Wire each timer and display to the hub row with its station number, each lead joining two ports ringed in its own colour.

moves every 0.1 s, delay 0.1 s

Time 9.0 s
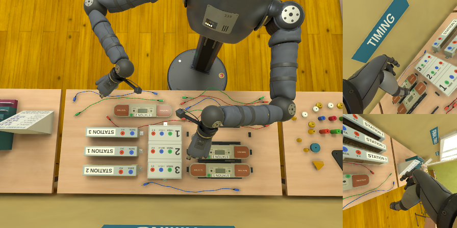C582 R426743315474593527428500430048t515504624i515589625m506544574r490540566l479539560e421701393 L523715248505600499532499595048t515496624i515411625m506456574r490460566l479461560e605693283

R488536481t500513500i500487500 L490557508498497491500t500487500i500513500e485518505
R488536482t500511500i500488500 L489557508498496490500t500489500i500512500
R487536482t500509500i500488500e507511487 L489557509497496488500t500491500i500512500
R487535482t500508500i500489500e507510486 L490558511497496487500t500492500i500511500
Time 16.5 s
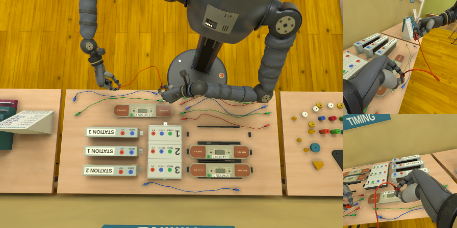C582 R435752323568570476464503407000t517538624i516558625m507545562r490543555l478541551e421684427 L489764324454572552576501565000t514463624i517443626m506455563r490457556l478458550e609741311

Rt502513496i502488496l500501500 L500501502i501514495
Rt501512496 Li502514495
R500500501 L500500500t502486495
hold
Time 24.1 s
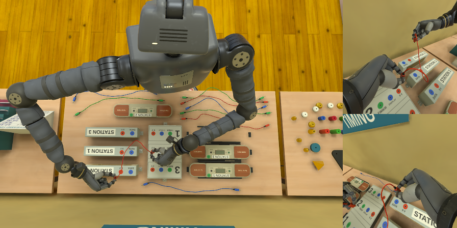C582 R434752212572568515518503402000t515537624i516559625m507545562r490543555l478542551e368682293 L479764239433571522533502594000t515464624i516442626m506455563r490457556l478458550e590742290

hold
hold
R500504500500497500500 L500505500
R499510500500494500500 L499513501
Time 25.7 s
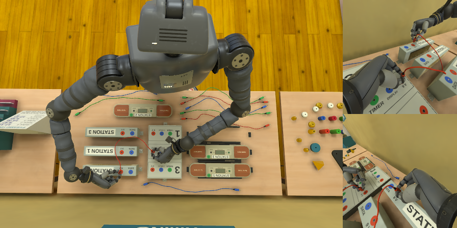C582 R432783213563568538549503413000t514537624i516558625m507545562r490543555l478542551e382719286 L477795240433571523535502594000t515464624i516442626m506455563r490457556l478458550e584747294

hold
hold
hold
R502500501t502512496i502489496 L500501500502500499500t501488496i502513496
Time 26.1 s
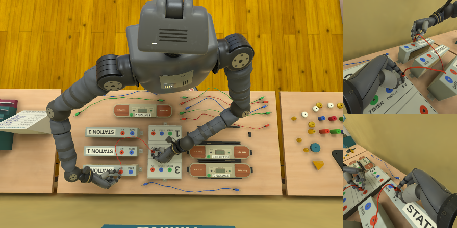C582 R432783213562568538549503413000t515536624i516558625m507545562r490543555l478542551e382719286 L477796240433571523535502594000t515464624i516442626m506455563r490457556l478458550e584747294

R503501502501500500500t502511497i501490497 L499503500504500499500t501489496i502512496
R503502503502500501500t502510497i501491497 L499504500504500498500i502511496
R503503503502500501500 L500504500504500498500t501490497
R502503501t502509497 L500503500i502510496
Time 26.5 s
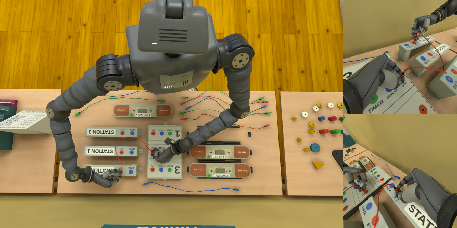C582 R433784214562568539549505413000t515537624i516559625m507545562r490543555l478542551e382719286 L477797241435571527535497594000t515464624i516442626m506455563r490457556l478458550e583746293

R501503500 L500503500t501491497i501510497
R500504500i502491497 L500504500i501509497
R500504500 L500505500
R498503499 L500505500
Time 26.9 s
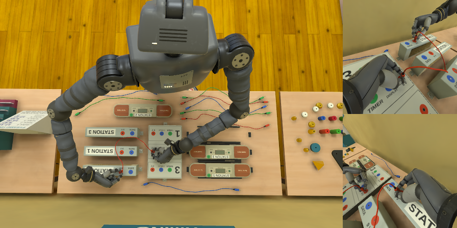C582 R433786214562568539549506413000t515537624i516558625m507545562r490543555l478542551e382720286 L477799241435571528535495594000t515464624i516442626m506455563r490457556l478458550e583746292

R495502498t501508497i501492497 L500505500e499498497
R494502497 L500505500t501490497i502510496e500498497
R495503497t501510497i501490497 Lt500488497i502512496
R497504498t501512496i501488496 Lt500486496i502514495
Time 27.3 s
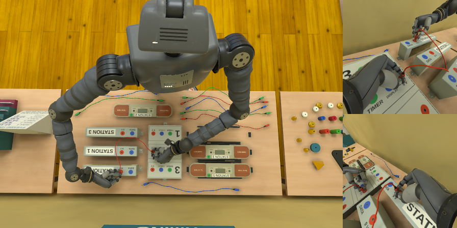C582 R432786213562568539549505413000t516536624i517558625m507545562r490543555l478542551e383721285 L477800240435571528535496594000t516464624i516442625m506455563r490457556l478458550e583746291

R499504500t500514496i501487496 Lt500485495i502515495
Rt499516495i502485495 Lt500483494i503517494
R499504502t499517494i503483494 L499503501t500482493i503519492
Rt499517493i503481492
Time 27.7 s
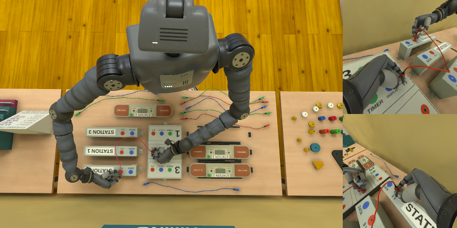C582 R431786212562568539549505413000t518538624i516559626m507545562r490543555l478542551e384721284 L477800240435571528535496594000t516463624i516442626m506455563r490457556l478458550e583746291

hold
hold
Ri503482493
Rt499519493i504480492l501499500 Lt501480492i504520491
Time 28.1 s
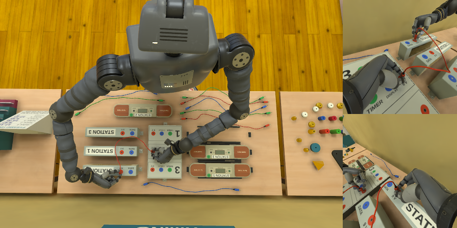C582 R431787212562568539549505413000t518537624i516558625m507545562r490543555l478542551e384721285 L477800240435571528535496594000t516463624i516442625m506455563r490457556l478458550e582746291

Rt500526488i506473487 L500504501499500500500t502472488i506527487
R499505501t500527487i505472486 L500506502498500500500t502472487i506528486
L501507502497500501500
R499506501t500527488 L501508502t502472487
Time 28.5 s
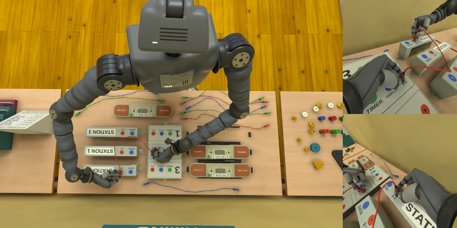C582 R432787212562568539549505413000t517538624i516558625m507545562r490543555l478542551e384721285 L476800241434571526535498594000t516463624i516443625m506455563r490457556l478458550e582746292

L501508501499500500500
Li506529486
hold
R499504501
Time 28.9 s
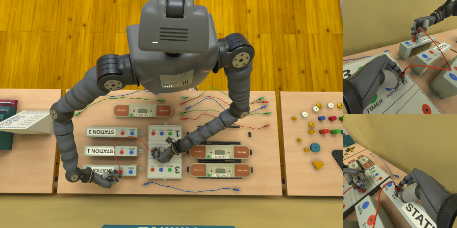C582 R432787212562568539549505413000t517538624i516558625m507545562r490543555l478541551e384722284 L477801241433570524535501594000t516462624i516442625m506455563r490457556l478458550e583746293

hold
hold
R497505503496500498500 L500506502499500499500
R496506505492500496500e499504509 L500507502
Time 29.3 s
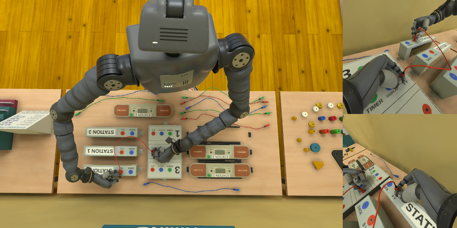C582 R432787212563568538549504413000t517538624i516558625m507545562r490543555l478541551e384722284 L477801241433570524535501594000t516462624i516442625m506455563r490457556l478458550e583747293

R496507505493500497500e499503507 L500507502499500500500
R497506503497500499500
Rt499526488i505471486
Lt500473488
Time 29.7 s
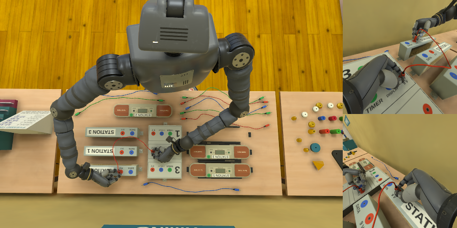C582 R431787213566568532549494413000t517538624i516558625m507545562r490543555l478541551e384723287 L477802241433570523535503594000t517462624i516442625m506455563r490457556l478458550e583747294

R499506502
R499507502500500500500 L500508502500500499500
R499509502 L500510503499500499500
hold
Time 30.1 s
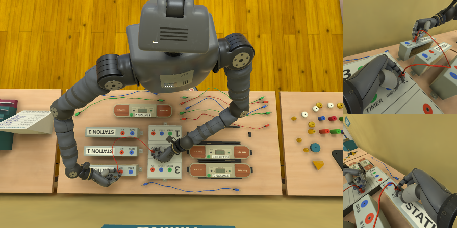C582 R431788213566568532549493413000t516538624i517558625m507545562r490543555l478541551e384723287 L477802241432570522535504594000t516462624i516442625m506455563r490457556l478458550e583747294

hold
R500509500502499502500 L500505502
R500510499504499503500 L500500502
R500509500504500503500 L500500502
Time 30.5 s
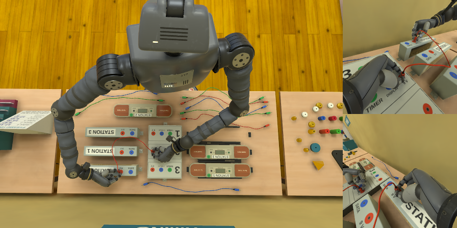C582 R431789213566568533549495413000t516538624i517558625m507545562r490543555l478541551e384723287 L477801241433571522535504594000t516461624i516441626m506455563r490457556l478458550e583748295

R500506501
hold
hold
R499505502t500520492i503478490 L500501501t500480492i504524489
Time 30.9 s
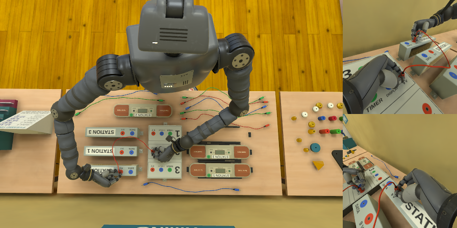C582 R431789213565568535549498413000t516538624i517558625m507545562r490543555l478541551e384723286 L477801241433571522535504594000t515461624i516441626m506455563r490457556l478458550e583748295

R500503502t500507498i501492498 L500500501t500493498i501508498
R499502502t500499500i501501500 L499499501t500501500i499499500
R499501501t501498500i501502500 L499498501t500502500i498498500
R499499501500500500500t500497500i500502500 L501497500t500503500i499497500
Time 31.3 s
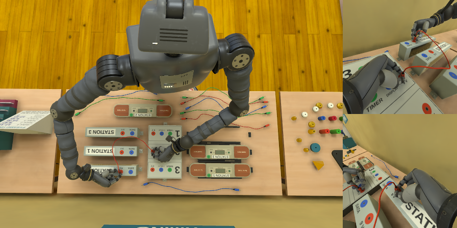C582 R431789213564568535549498413001t516537624i517561626m507545562r490543555l478541551e384722286 L477801241433571522535504594001t515463624i516439626m506455563r490457556l478458550e583748295

R498497500t500496500i500503500 L504494499t500504499i499497499
R496492499t499495500i499504499m500499505r500498504l500499503 L506487498t500506500i499496499m500501505r500502504l500501503
R495486497t499495500m500498507 L508479497i500498499m500501504
R494477496500500501500i499501500m500499508r500498507l501498506 L511469496499500499500m500501507r500502507l501502506
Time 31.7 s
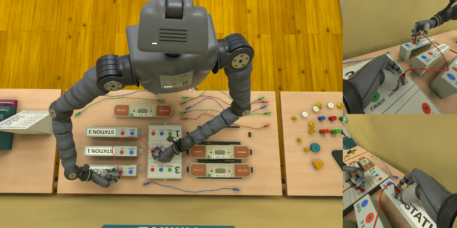C582 R430786213564568535549498413007t516532624i516564625m507544565r490542557l478541552e383721286 L479797241433571522535504594008t515468624i515435625m506456565r490458558l478459552e585747295

R496468496500501502500i499499500r500500504l500499503 L516464494499500496500i500501500r500500504l501501503
R501463496499502506500m500500505r500500502 L524467489498499492500m500499504r500500502
R507463496499504510500m500500502r500500502l500500502 L532475485497498487500m500500502r500500502l500500502
R514471495499506516500m500500502 L541487480497497483500m500500502e520481488
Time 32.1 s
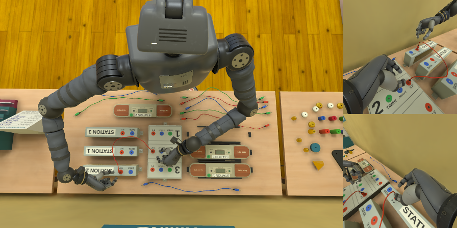C582 R429772211560573533547501412009t515530624i515565625m507543573r490541562l478539556e377713288 L488783237440578519534503594009t515470624i515435625m507456571r490459562l479460556e592744295

R519482494499507520500r500500502 L547498477496497481500m500500502r500500502
R520490492498508521500r500500502l501500502 L548504476496498480500m500500502r500500502l500500502
R520496492497509521500e501488487 L547508477496498480500
R520500493497509521500r500499501 L547509476496497480500m500500501r500501501
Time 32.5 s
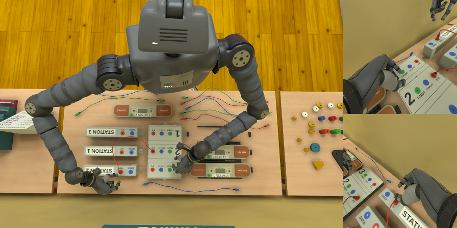C582 R436766208539588526536511407009t515530624i515564625m507543574r490541565l479539559e373700287 L509782226464593512530499595009t515470624i515435625m507456573r490459565l478461559e600736290

R520502493498509522500r500499501 L547509476496497480500
R521507491498509523500 L548509475495497479500l501500500
R521511489497510524500 L550510475495497479500e506487492
R521517490497510524500 L551511475496497479500e504488491
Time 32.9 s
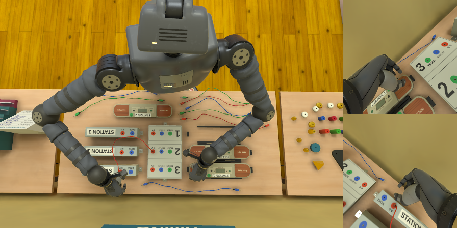C582 R444768204510598519518517403009t515530624i515564625m507543574r490540566l479539559e378704278 L532787216494600505525497597009t515470624i515435625m507456574r490460566l479461559e604730287

R522522490497510524500 L551511474495497478500e501491492
R522527491497509525500 L550511475495496478500e499494492
R522530491497509525500 L550511475495496479500e497495492
R522531491498510524500 L550512475495497479500
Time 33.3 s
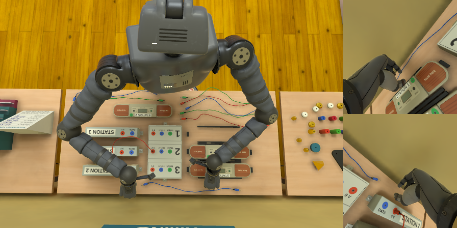C582 R453778200477596515498515401009t515530624i515564625m507543574r490540566l479539559e395719265 L556791204526596499518496598009t515470624i515435625m507456574r490460566l479461559e605726283

R522532492498510524500 L550512474495497478500
R522533492498509524500 L549512475495497479500
R521533492498508523500 L547513476496497480500
R517530494499507520500 L540514480496498483500
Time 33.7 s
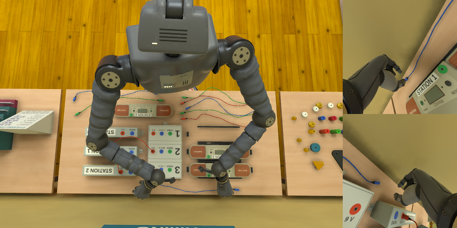C582 R461791195447583517480507402009t515530624i515564625m507543574r490540566l479539559e421730254 L579796193556583495513498599009t515470624i515435625m507456574r490460566l479461559e602725280

R512526496499506516500 L531514485497498487500
R507520498499503510500 L519512491498499491500
R503514500499501505500 L508509495498500495500
R500508501 L502506499
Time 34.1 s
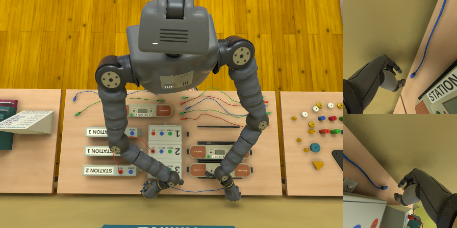C582 R466800193433571520472500404009t515530624i515564625m507543574r490540566l479539559e443734252 L592801187570571493510499600009t515470624i515435625m507456574r490460566l479461559e595727277

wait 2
L500500500
R500500500
hold
R500500500
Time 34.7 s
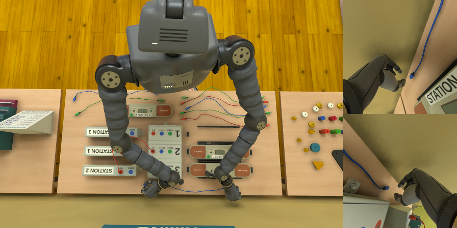C582 R466801194432571519472500404009t515530624i515564625m507543574r490540566l479539559e445735252 L592802186570571493510500599009t515470624i515435625m507456574r490460566l479461559e594728277

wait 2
R499504500500501500500
R498510500
R497516501501501501500
R497519500
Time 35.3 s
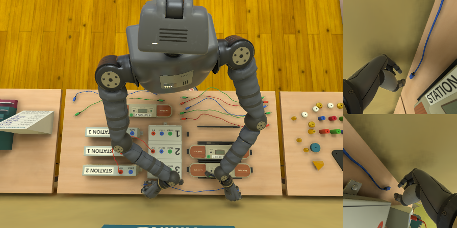C582 R465804194433571520471500404009t515530624i515564625m507543574r490540566l479539559e447735253 L592802186570571493510500599009t515470624i515435625m507456574r490460566l479461559e594728277

R499516499500499500500
R502512498500496500500
R504507496500492500500
R507503493500486500500e491498498
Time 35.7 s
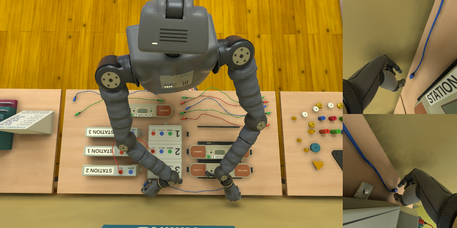C582 R465811193431570520473500404009t515530624i515564625m507543574r490540566l479539559e451737254 L592802186570571493510500599009t515470624i515435625m507456574r490460566l479461559e594728277

R508501492500481499500 Le500497497
R507499493500479499500
R505494496500482500500
R503488499500486500500
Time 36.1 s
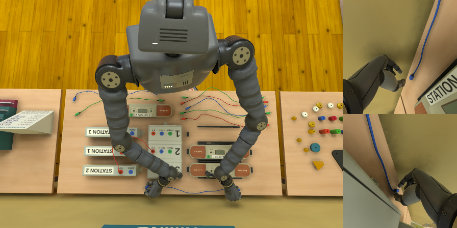C582 R468811189429570501499501400009t515529624i515564625m507543574r490540566l479539559e445736254 L592802186570571493510500599009t515470624i515435625m507456574r490460566l479461559e594727276

R501486500500492499500
R500487501500497499500
R500491501
hold
